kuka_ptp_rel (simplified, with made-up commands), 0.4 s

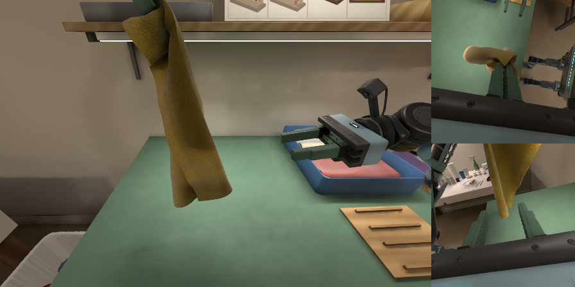R joints 107 62 -60 107 150 -54 -60, 492 -149 263, 0 98 -18, 100 0 0, 49. L joints 159 21 -73 57 128 -106 -31, 508 92 476, 0 -52 -85, -100 -2 1, 3. Torso joints 315. Base. Head 0 33. Camera 232 0 436, 84 0 -54, 0 -100 0

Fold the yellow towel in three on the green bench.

L: GRIP(4.3)
